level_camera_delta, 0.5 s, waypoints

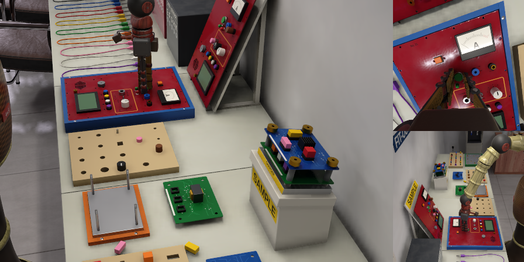R -160 867 1627, 0 100 0, -3 0 -100, 23. Base. Camera 1744, 1 54 84, 100 -1 0

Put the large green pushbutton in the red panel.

R499515500500500500477 B500500500
